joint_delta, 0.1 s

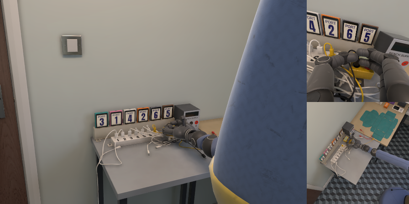R joints 4 10 16 76 2 -2 91, 867 -602 63, 93 -34 -16, -32 -94 13, 0, tips 0 -11 157, 15 5 158, -15 13 161. Torso joints 936. Base. Camera 48 349 602, 67 -67 -31, -70 -72 4

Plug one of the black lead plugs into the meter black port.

R500499500498500502499500t500510494i500494496m500487493 T499 B500500500
